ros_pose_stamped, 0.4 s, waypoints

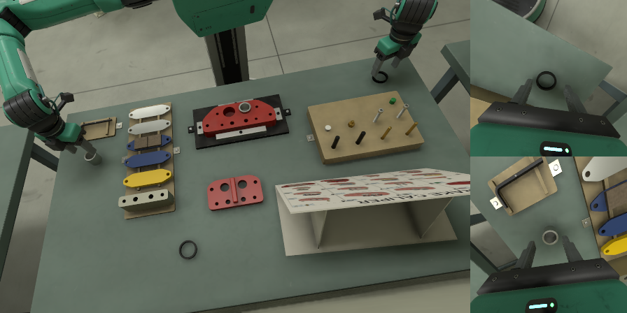R 399 -554 872, 0 1 -100, 38 92 1, 56. L 391 439 842, 0 1 -100, -15 99 1, 67. Base. Camera 918 -126 1541, -46 2 -89, 25 96 -11
right_pose: {position: {x: 0.3994, y: -0.5543, z: 0.8716}, orientation: {x: -0.194, y: -0.981, z: -0.003, w: 0.001}}
right_gripper: {position: 0.0562}
left_pose: {position: {x: 0.3908, y: 0.4390, z: 0.8419}, orientation: {x: 0.073, y: -0.997, z: -0.003, w: 0.002}}
left_gripper: {position: 0.0666}
base: {forward: 0.0000, left: 0.0000, turn_left: 0.000}

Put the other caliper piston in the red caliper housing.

right_pose: {position: {x: 0.4010, y: -0.5510, z: 0.8422}, orientation: {x: -0.194, y: -0.981, z: 0.000, w: 0.000}}
left_pose: {position: {x: 0.3907, y: 0.4392, z: 0.8419}, orientation: {x: 0.073, y: -0.997, z: -0.003, w: 0.002}}
base: {forward: 0.0001, left: 0.0001, turn_left: 0.000}
